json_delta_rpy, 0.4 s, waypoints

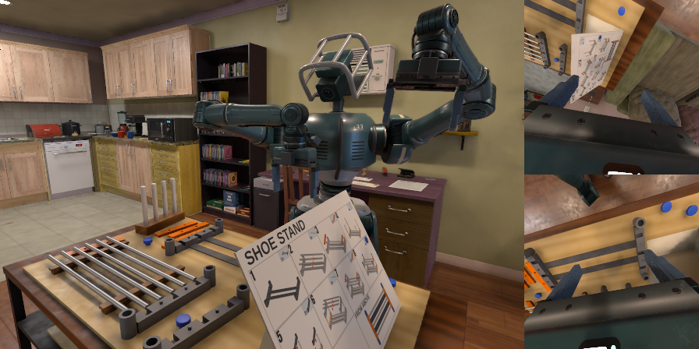R 387 -151 223, 0 1 -100, 50 86 1, 110. L 559 98 420, 29 -18 -94, 35 93 -7, 110. Base. Camera 1205 -135 436, -97 -13 -20, -13 99 0

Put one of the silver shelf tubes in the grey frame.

{"right": {"position": {"x": -0.9, "y": 1.2, "z": 0.9}, "rotation": {"roll": -0.1, "pitch": -0.1, "yaw": 0.0}}, "left": {"position": {"x": -1.3, "y": 1.8, "z": 0.3}, "rotation": {"roll": -0.1, "pitch": -0.1, "yaw": 0.0}}, "base": {"forward": 9.5, "left": -7.9, "turn_left": 0.5}}
